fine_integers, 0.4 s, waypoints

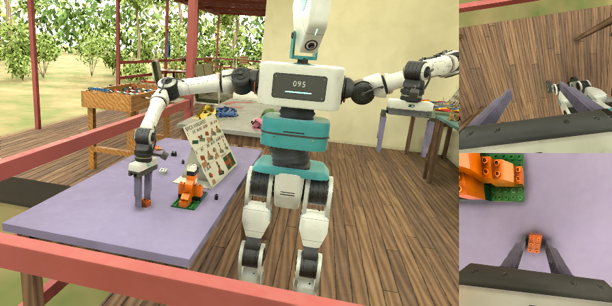R 366 -534 18, 0 -1 -100, 99 -14 0, 52. L 329 362 326, 0 0 -100, 0 -100 0, 128. Base. Camera 1673 63 618, -94 -19 -26, -22 97 7
36566,-53418,1788,23680,20576,-39,5154,32908,36218,32602,-31416,0,-2,12800,0,0,0

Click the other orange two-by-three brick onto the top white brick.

36558,-53423,1795,23673,20575,-33,0,32904,36222,32599,-31416,-1,-2,12800,-2,1,0
